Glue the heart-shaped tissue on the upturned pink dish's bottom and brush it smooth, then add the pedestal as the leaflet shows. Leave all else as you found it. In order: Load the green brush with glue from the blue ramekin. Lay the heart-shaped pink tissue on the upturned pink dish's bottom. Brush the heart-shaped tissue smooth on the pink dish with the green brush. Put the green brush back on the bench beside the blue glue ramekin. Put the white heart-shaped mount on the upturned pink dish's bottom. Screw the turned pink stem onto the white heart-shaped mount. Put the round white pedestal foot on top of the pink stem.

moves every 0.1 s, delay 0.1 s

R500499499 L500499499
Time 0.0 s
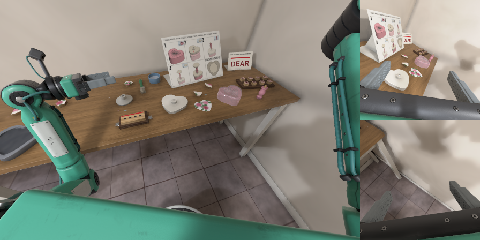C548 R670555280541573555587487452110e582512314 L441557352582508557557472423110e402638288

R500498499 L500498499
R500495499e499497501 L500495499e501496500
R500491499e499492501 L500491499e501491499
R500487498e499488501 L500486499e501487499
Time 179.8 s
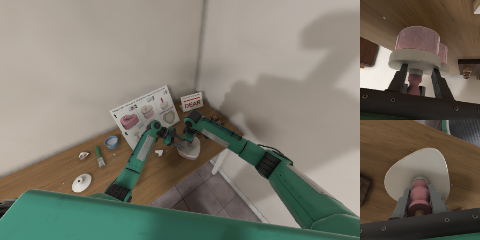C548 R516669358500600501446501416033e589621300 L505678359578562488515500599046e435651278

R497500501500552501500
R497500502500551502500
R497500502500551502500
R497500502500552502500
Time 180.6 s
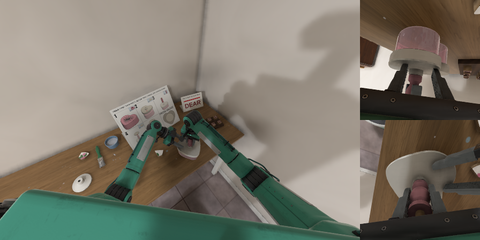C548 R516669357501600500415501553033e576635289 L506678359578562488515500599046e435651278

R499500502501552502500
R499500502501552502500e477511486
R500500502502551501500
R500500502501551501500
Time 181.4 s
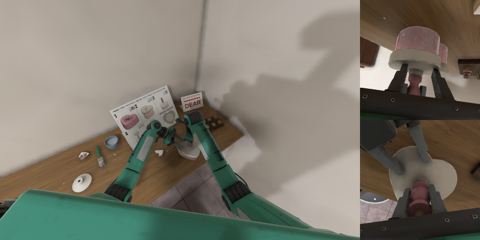C548 R516669358499600500545500589033e556643278 L506678359578562488515500599046e435651278

hold
hold
hold
hold
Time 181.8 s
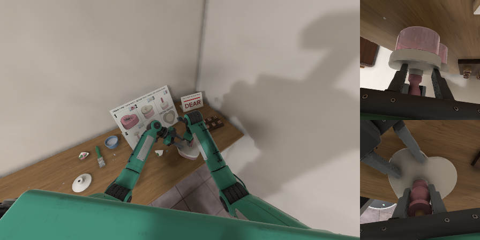C548 R516669358499600500553500585033e554644277 L505678359578562488515500599046e435651278

R500500500501500500514
R500500500501500500508
hold
hold
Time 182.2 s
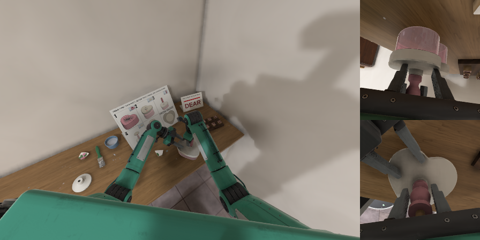C548 R516669358499600501553500585041e554644277 L506678359578562488515500599046e435651278

hold
R501500500500492500500
R501500500500478500500
R500500501500465500500
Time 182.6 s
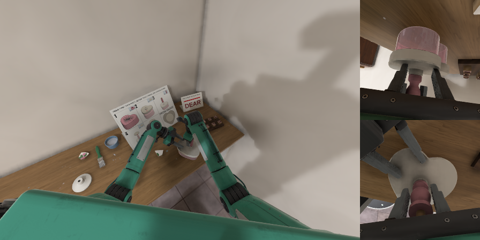C548 R516669358499600501549500587041e555644277 L506678359578562488515500599046e435651278

R500500500501457500500e525493513
R501500500501454500500
R501500500500453499500
R500499500500452499500
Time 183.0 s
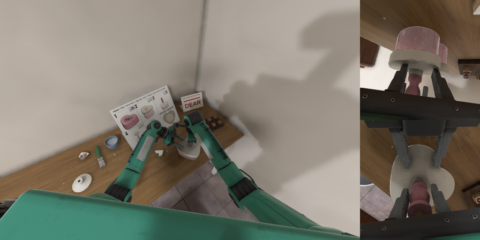C548 R516670358499600502490498599041e565641282 L505678359578562488515500599046e435651278

R500499500500453500500
R500500499500453500500e523487514
R500500500500453500500
R500500500500453500500
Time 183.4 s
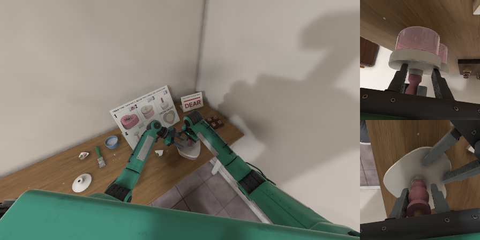C548 R516669358500600502426499567041e575636288 L505678359578562488515500599046e435651278

R500500500500453500500
R500500500500453500500
R500499500500453500500
R500499500500457500500
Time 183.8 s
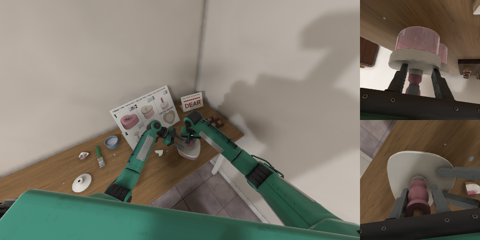C548 R516670358499600502400499500041e582630293 L505678359578562488515500599046e435651278

R500500499500462499500
R500500500500475500500
R500499500500490500500
hold
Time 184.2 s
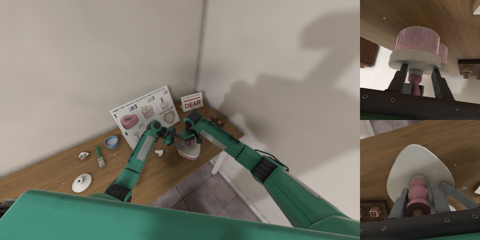C548 R516669358499600501415500448041e587625297 L505678359578562488515500599046e435651278

R500500500500500500481
hold
hold
R499500499
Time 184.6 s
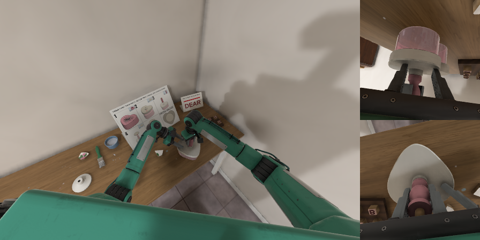C548 R516669358499600501416500446033e587625297 L505678359578562488515500599046e435651278

hold
R499500499499510500500
R499500499499525501500
R499500499499537501500e491510493
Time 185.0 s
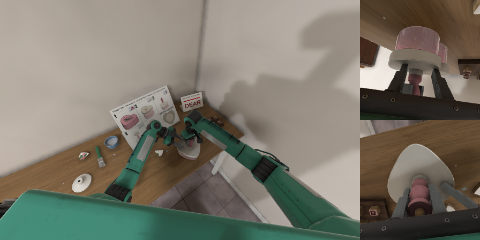C548 R516669358500600501413500451033e586626296 L505678359578562488515500599046e435651277

R499500499499546501500
R498500499499551501500
R498500499499551502500
R498500499500551502500
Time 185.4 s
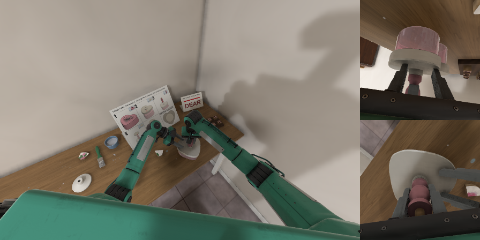C548 R516669358500600501401500515033e581631292 L505678359578562488515500599046e435651277

R497500499500552502500
R497500500500553502500e479513487
R500500500500498500500
hold
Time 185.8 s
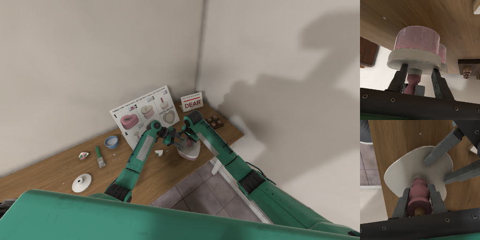C548 R516669357500600500438500579034e573637287 L505678359578562488515500599046e435651278

hold
hold
hold
hold
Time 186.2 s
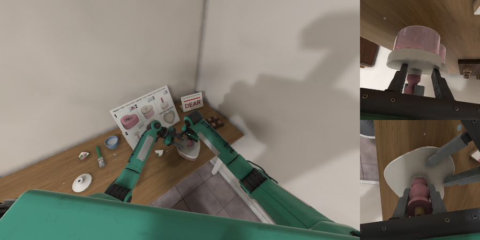C548 R516669358500600501424500565033e576636288 L506678359578562488515500599046e435651278

hold
R501500501500507500500
R501500501500514500500
R501500502500517500500
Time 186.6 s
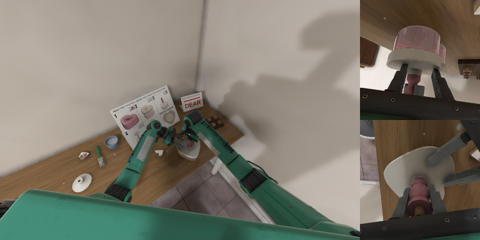C548 R516669358500600501426500567033e575636288 L506678359578562488515500599046e435651278

R501500502500517500500
R501500502500517500500
R501500502500516500500
R500500502500514500500
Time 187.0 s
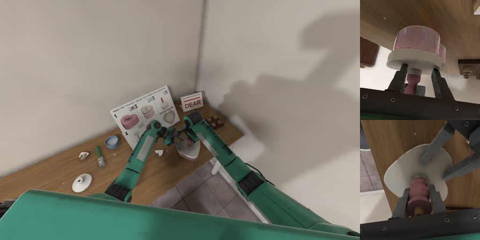C548 R517669358500600501443500582033e572638286 L505678359578562488515500599046e435651278

R499500502500512500500
hold
hold
hold
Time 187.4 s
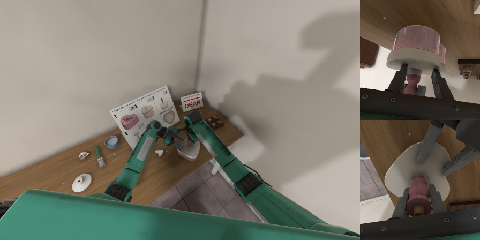C548 R517669358501600500454500589033e570639285 L505678359578562488515500599046e435651278

R500500500500500500500
hold
hold
hold
